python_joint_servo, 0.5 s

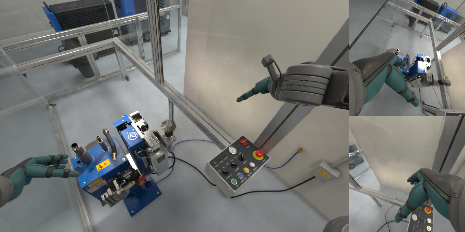R joints 44 124 -37 140 66 -72 138, 396 -498 462, 56 5 -82, 5 -100 -2, 96, tips 15 -12 123, 21 106 124, 4 106 125, -13 107 122. L joints 42 33 -28 113 58 -88 87, 544 91 390, -9 -76 -64, -88 -25 42, 96, tips 15 12 123, 21 -106 124, 4 -106 125, -13 -107 122. Torso joints 560. Base. Head -36 50. Camera 222 -46 820, 52 -38 -76, -59 -81 0
right.servo_j([0.769, 2.158, -0.645, 2.446, 1.146, -1.258, 2.404])
right.gripper.move(0.096)
right.move_thumb(0.015, -0.012, 0.123)
right.move_index(0.021, 0.106, 0.124)
right.move_middle(0.004, 0.106, 0.125)
right.move_ring(-0.013, 0.107, 0.122)
left.servo_j([0.739, 0.584, -0.490, 1.977, 1.009, -1.527, 1.511])
left.gripper.move(0.096)
left.move_thumb(0.015, 0.012, 0.123)
left.move_index(0.021, -0.106, 0.124)
left.move_middle(0.004, -0.106, 0.125)
left.move_ring(-0.013, -0.107, 0.122)
torso.move(0.560)
base.move(0.000, 0.000, 0.000)
head.move(-0.634, 0.871)

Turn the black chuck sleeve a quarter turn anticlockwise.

right.servo_j([0.541, 1.826, -0.591, 2.496, 0.768, -1.456, 2.689])
